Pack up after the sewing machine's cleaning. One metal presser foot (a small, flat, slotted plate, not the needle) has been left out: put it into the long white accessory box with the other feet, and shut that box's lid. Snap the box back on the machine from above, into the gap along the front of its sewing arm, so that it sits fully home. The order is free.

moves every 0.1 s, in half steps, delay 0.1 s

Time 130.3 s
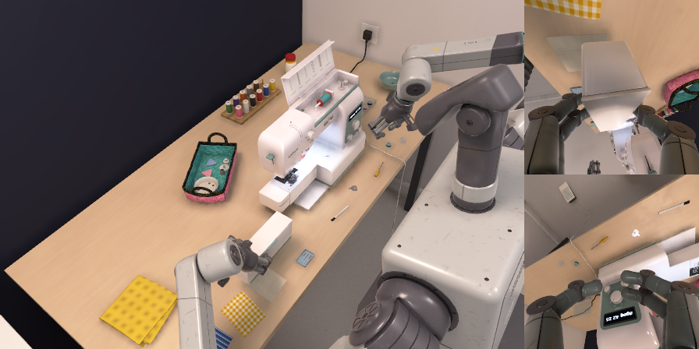C545 R580717506486595528411500455022t500480630i512519630m488519630e679640477 L482740419523576561423476559050t500534645i512465646m488468647e474709288

L574486575501500496500
L575486577
L569486576501502498500
L565488575501502498500
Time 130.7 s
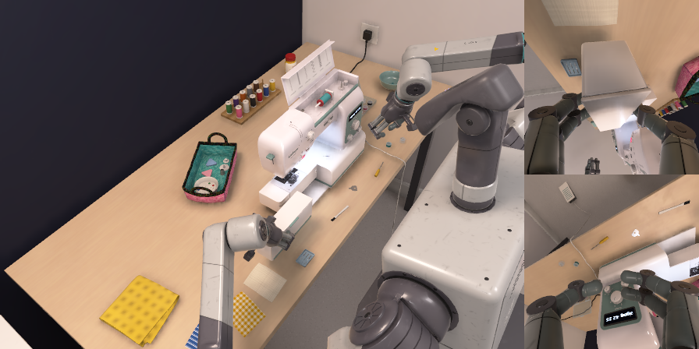C545 R580717506486595528411500455022t500480630i512519630m488519630e679640477 L496738433525575561423477559050t500534645i512465646m488468647e472717306

L558494573501500498500
L549498573
L538502570501500498500
L528506569
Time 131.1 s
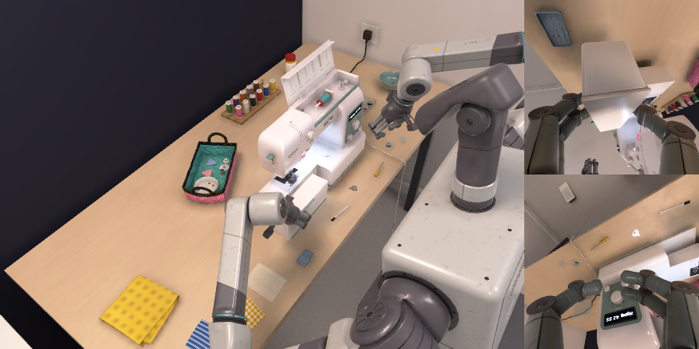C545 R580717506486595528411500455022t500480630i512519630m488519630e679640476 L508737449526575561423478560050t500534645i512465646m488468647e474720325

L520510567
L518512567
L515512562
L509506537
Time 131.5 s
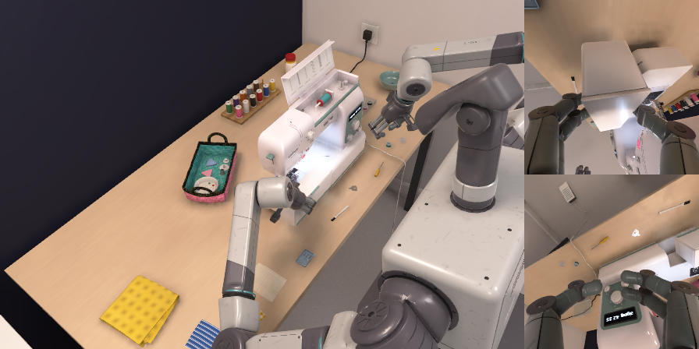C545 R580717506486595528411500455022t500480630i512519630m488519630e679640476 L513740465527575560423479560050t500534645i512465646m488468647e477721339

hold
L499496496
hold
R501496498
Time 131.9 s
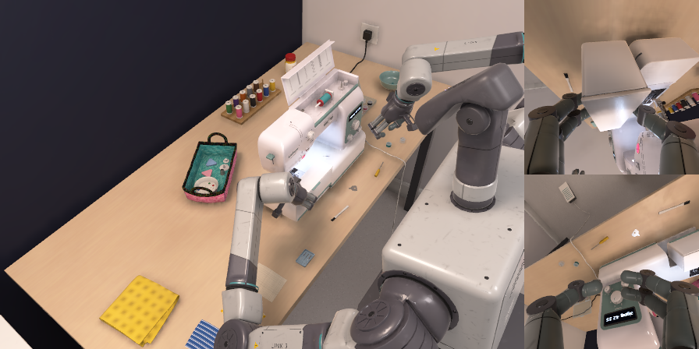C545 R580717506486595528411500455022t500480630i512519630m488519630e679640476 L514741468526575561423479560050t500534645i512465646m488468647e479721344

L501496498
hold
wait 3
L499496496
hold
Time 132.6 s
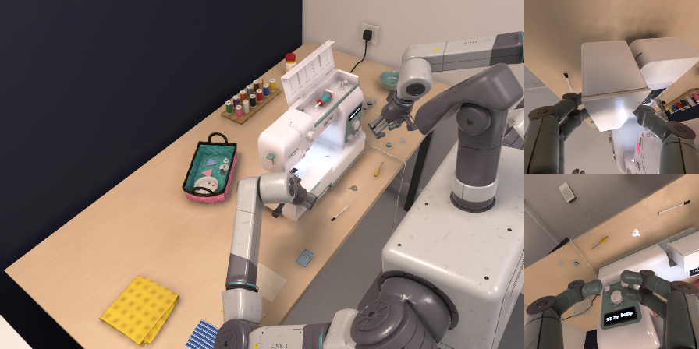C545 R580717506486595528411500455022t500480630i512519630m488519630e679640476 L514741468526575561423479560050t500534645i512465646m488468647e479721344

L499496496
hold
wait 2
L501504504
L501512511
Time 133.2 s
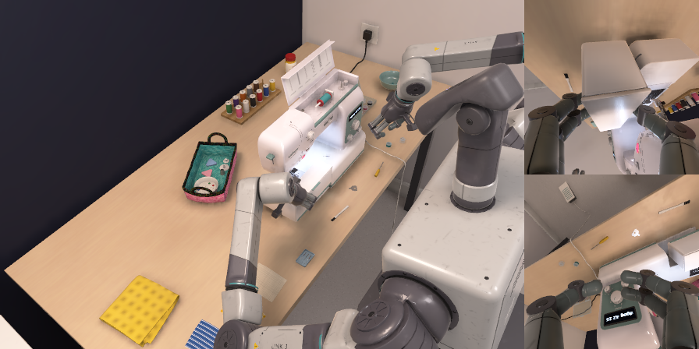C545 R580717506486595528411500455022t500480630i512519630m488519630e679640476 L514741468526575561423479560050t500534645i512465646m488468647e479721343

L501516513
L499514512
L499512510
L500510508
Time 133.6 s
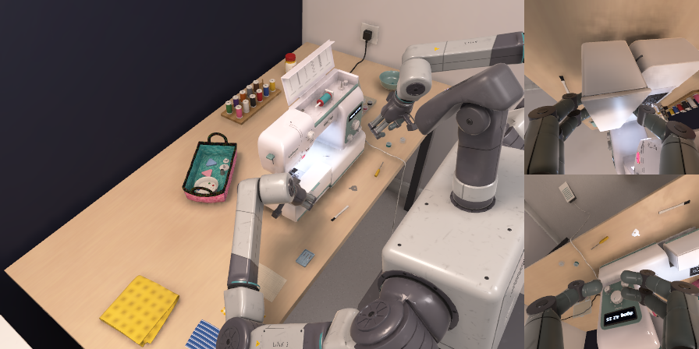C545 R580717506486595528411500455022t500480630i512519630m488519630e679640476 L514744470526575561423479560050t500534645i512465646m488468647e480722345

L500510506
L498510506t500476493i500521495m500522494
Lt500492499i500507499m500508499
Lt500501500i500499500m500499500
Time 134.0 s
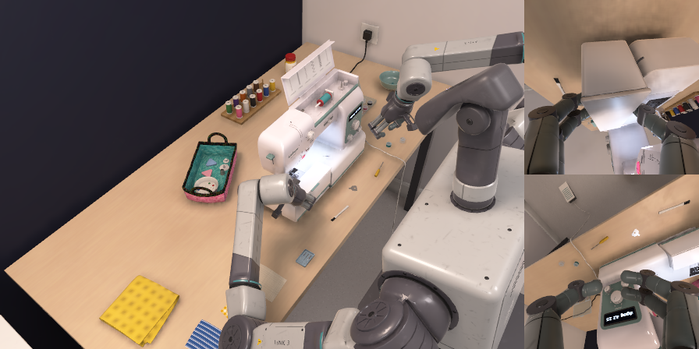C545 R580717506486595528411500455022t500480630i512519630m488519630e679640476 L514747473526575561423479560050t500534645i512465646m488468647e481723346

Lt500502500i500499500m500499500
Lt500502500i500499500m500499500
Lt500503500i500499500m500499500
Lt500506500i500495500m500494499
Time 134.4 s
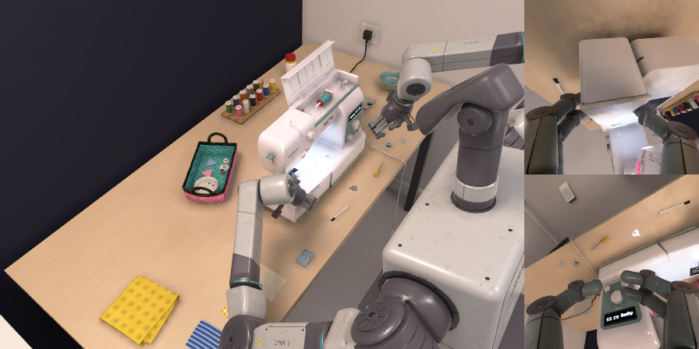C545 R580717506486595528411500455022t500480630i512519631m488519630e679640477 L514747473526575561423478560055t500535645i512462646m488465647e481723347

Lt500509501i500494500m500492499
Lt500509501
Lt500508501i500499500m500497500
Li500501500
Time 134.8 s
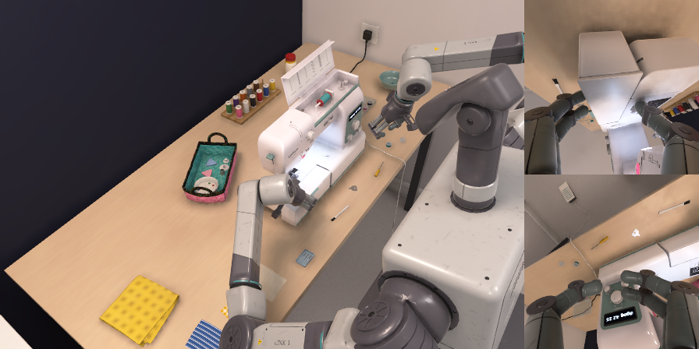C545 R580717506486595528411500455022t500480630i512519630m488519630e679640477 L513748473526575561423478560068t500543645i512457646m488458646e481723347

hold
Lt500501500
Lt500499500
hold
L501496496t500498500
L494488482t500497500
L488478468t500497500
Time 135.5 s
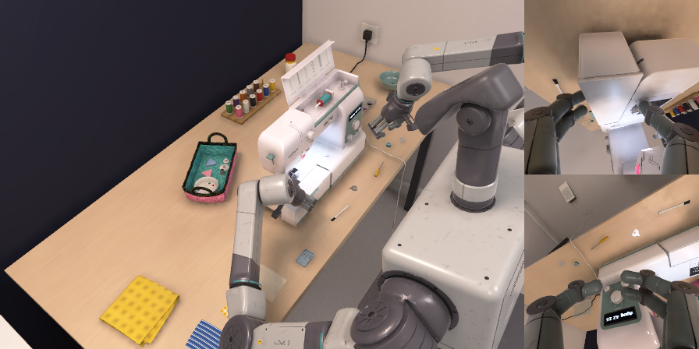C545 R580717506486595528411500455022t500480630i512519630m488519630e679640477 L513748473526575561423479560072t500547646i512457646m488458646e481723346

L479472455
R495500495502498501500 L472470447
R465514483507492504500 L465468437t500499500
R429532469514488510500 L458464431
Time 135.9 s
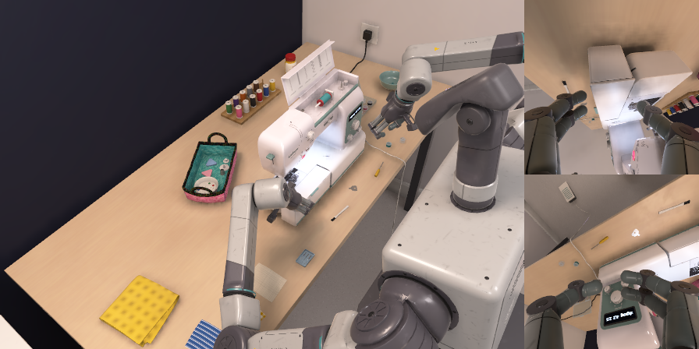C545 R580717506486595528411500455022t500480630i512519630m488519630e679640477 L510744467526575561423478559069t500544646i512457646m488458646e478722339

R411540462517484513500 L451464427
R407542461519484513500 L444464421
R408540464519484513500 L439460418
R411540462519484513500 L437460416
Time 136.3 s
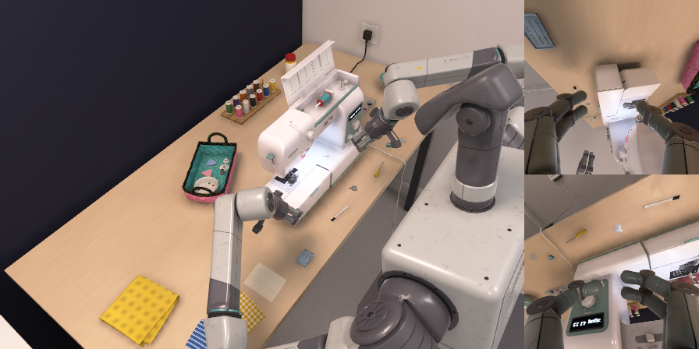C545 R564725500476590536416499446022t500480630i512519631m488519630e670657490 L499736451526575561423479559069t500543646i512457646m488458646e473719325

R414538465518484511500 L437460416
R417538468516484510500 L442464421
R422536474512486509500 L462474449
R427532479511488507500
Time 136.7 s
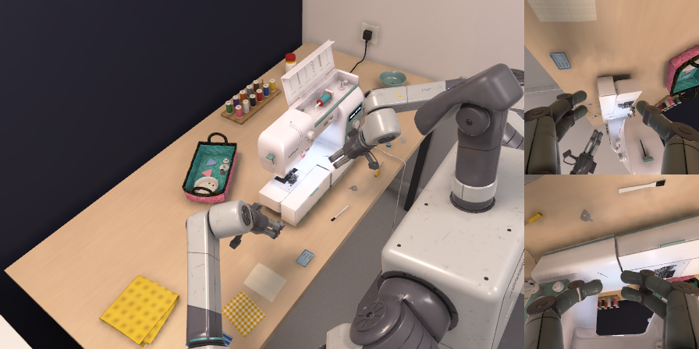C545 R545734494464583543423499436022t500480630i512519631m488519630e656683498 L486729434526575561423478559069t500543646i512457646m488458646e470713309

R434530483507488504500
R437530488505488503500e446552501
R442528491503488503500
R448522493501490502500
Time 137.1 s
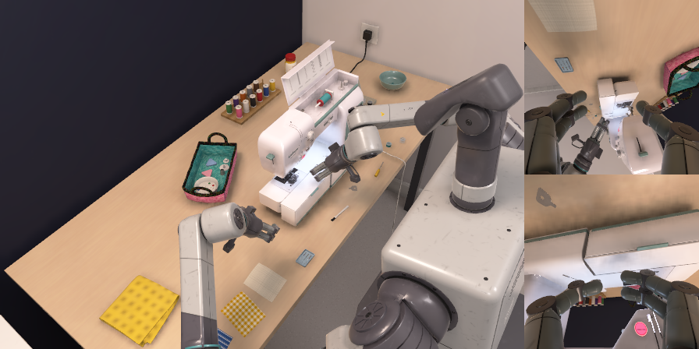C545 R532740491458580544428500431022t500480630i512519630m488519630e644698498 L484728432526575561423479560069t500543646i512457646m488458646e469712307

R469512494
hold
hold
hold
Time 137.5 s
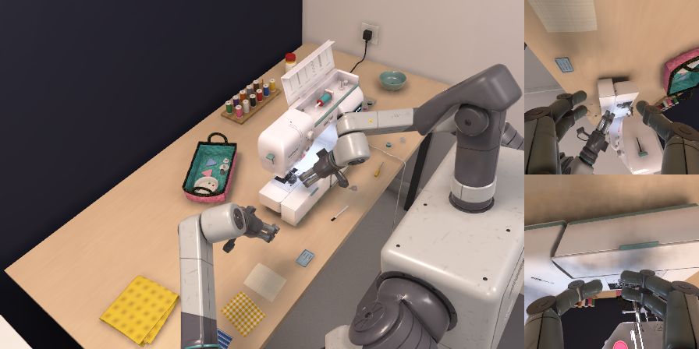C545 R523744490455579542432500427022t500480630i512519630m488519630e638702498 L484728432526575561423479560069t500543646i512457646m488458646e469713307

hold
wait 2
L502498501
hold
R501498498
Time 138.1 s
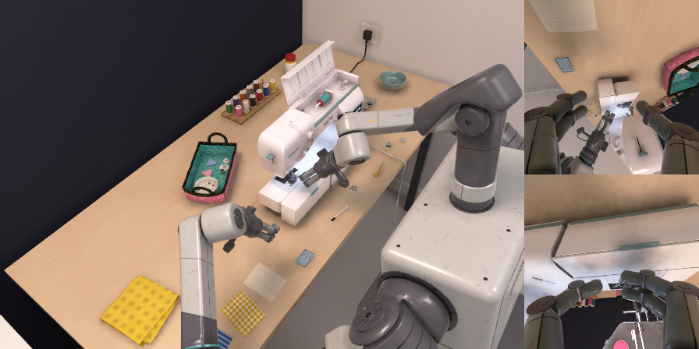C545 R523744490455579542432500427022t500480630i512519630m488519630e638702498 L485728432526575561423479560069t500543646i512457646m488458646e469713307

L501498498
R501500498
R500506500
R500514500
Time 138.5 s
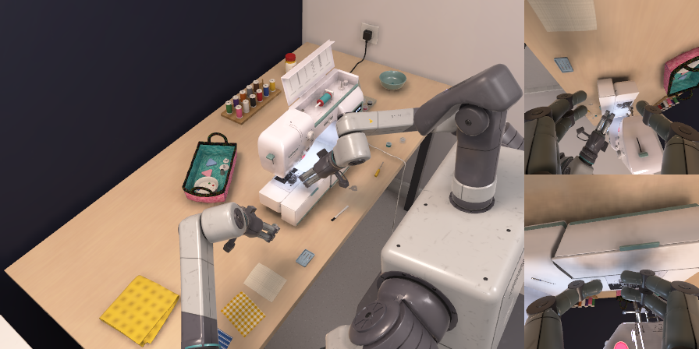C545 R523745490455579542432500427022t500480630i512519630m488519630e638702498 L485728432526575561423479560069t500543646i512457646m488458646e469713307

R500516500
R501516498
R502518499
R502522499i500501502
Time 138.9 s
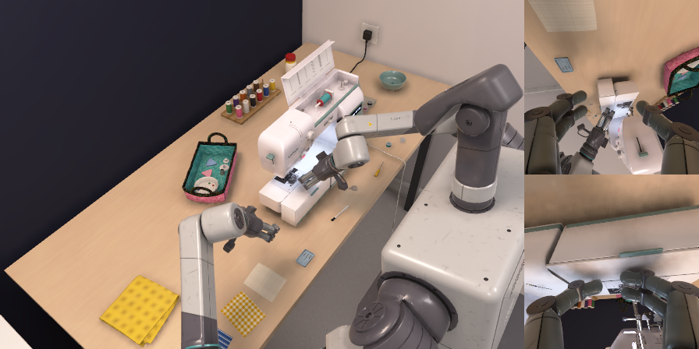C545 R522747490455578542432500427021t500480630i512518629m488519630e638703497 L485728432526575561423479560069t500543646i512457646m488458646e469713307

R504522499i500502504
hold
Ri500506507
Ri500507508
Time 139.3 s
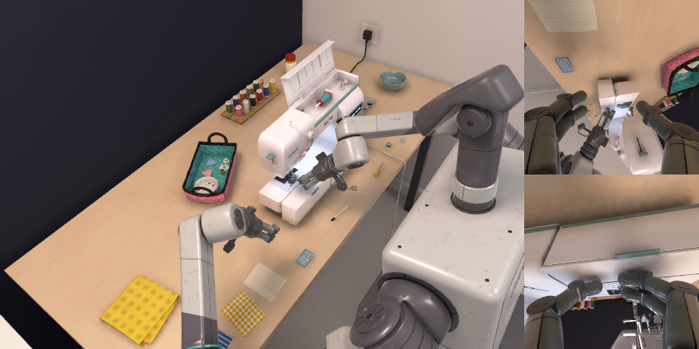C545 R522748490454579542432498427020t500480630i512515626m488519630e638704497 L485728432527575561423479560069t500543646i512457646m488458646e469713307

Ri500508509
Ri500509510
R506518500i500509510
R507514498i500510511
R509510498i500511511
R510506494i500512510
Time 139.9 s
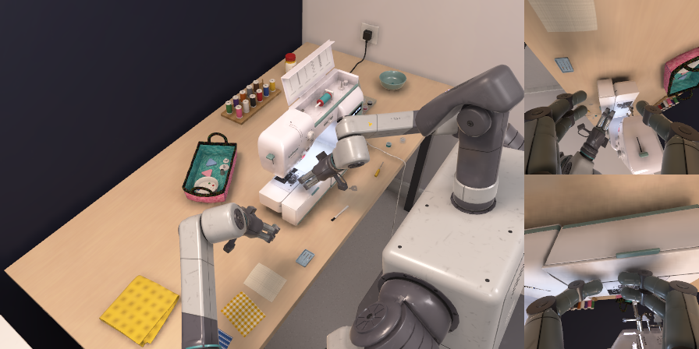C545 R522747490454579541432498427020t500480630i512516628m488519630e638703497 L485728432526575561423479560069t500543646i512457646m488458646e469713307

R510506494i500513509
R508508494
Ri500513507
hold
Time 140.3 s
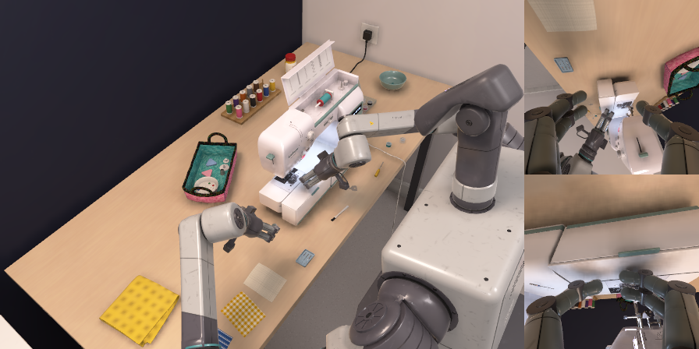C545 R523746490455579542432499427021t500480630i512517632m488519630e639703497 L485728432526575561423479560069t500543646i512457646m488458646e469713307

hold
Ri500513505
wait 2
R514492493i500513505
R528474495501502498500
R540460498499506498500i500509503
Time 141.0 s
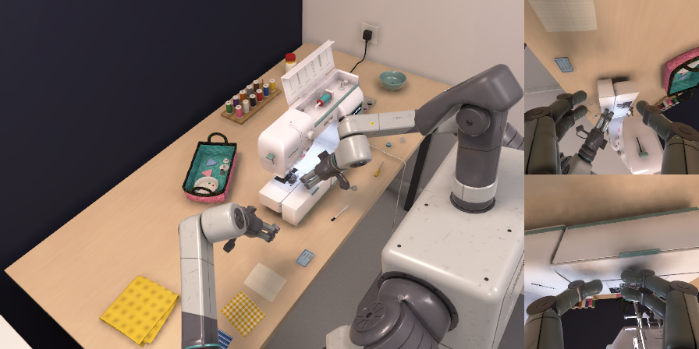C545 R524746489455579542432499427023t500480630i512522633m488519630e640702497 L485728432526575561423479560069t500543646i512457646m488458646e469713307

R548452500497508497500i500495497
R560452501493510494500i500490495
R567454503490510491500i500490495
R573456506485512486500i500494497
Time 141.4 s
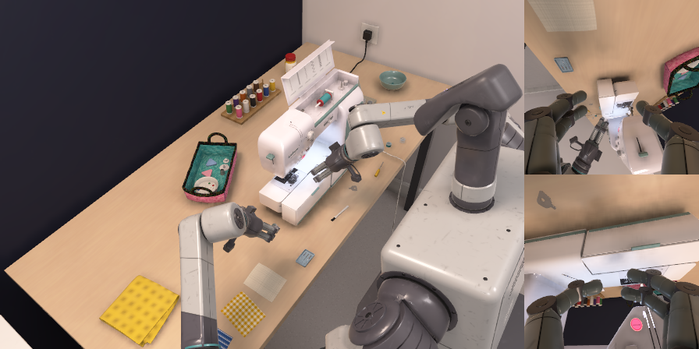C545 R532739489458580542429499430026t500480630i512528635m488519630e646695498 L485728432526575561423479560069t500543646i512457646m488458646e469713307

R574458509481514485500
R576458511478516482500
R579458512474518479500
R581458513473518476500
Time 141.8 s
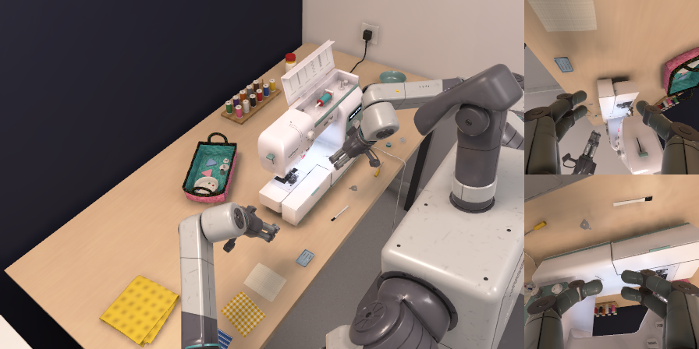C545 R549729491471589535422499438022t500480630i512520631m488519630e656681498 L485728433526575561423479560069t500543646i512457646m488458646e469713307

R573462513474516479500
R547472508483510487500
R520488503491504494500
hold
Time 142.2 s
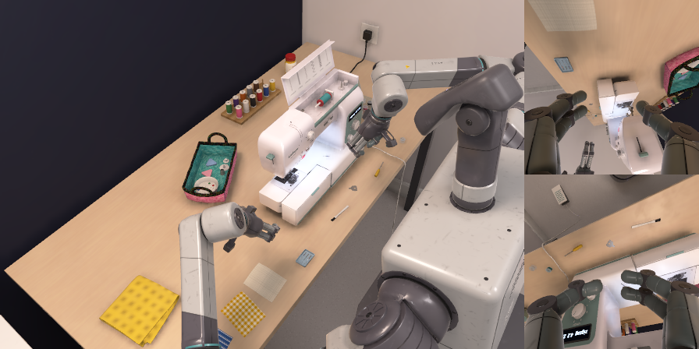C545 R563723493486596522416500446022t500480630i512520631m488519630e665667494 L485728432526575561423479560069t500543646i512457646m488458646e469713307

hold
hold
hold
hold
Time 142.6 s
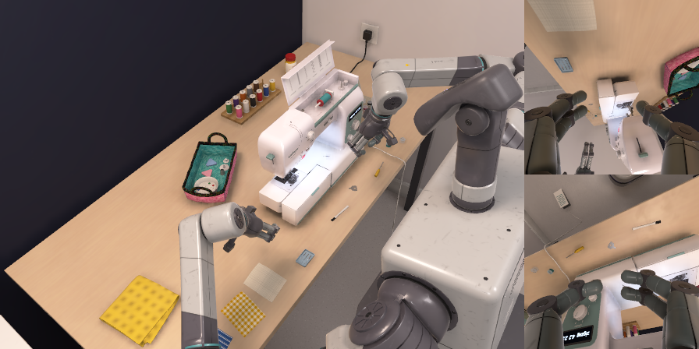C545 R564722493487597520415500447022t500480630i512520631m488519630e664667495 L485728433526575561423479560069t500543646i512457646m488458646e469713307

hold
hold
hold
hold
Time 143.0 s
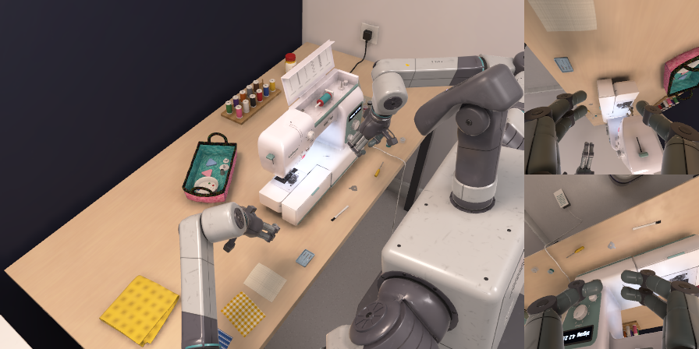C545 R564722493487597520415500447022t500480630i512520631m488519630e664667495 L485728432526575561423479560069t500543646i512457646m488458646e469713307

hold
hold
hold
hold
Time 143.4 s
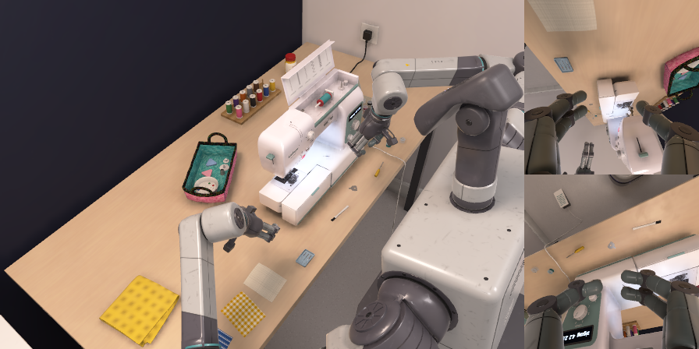C545 R564722493487597520415500447022t500480630i512520631m488519630e664667495 L485728433526575561423479560069t500543646i512457646m488458646e469713307

done
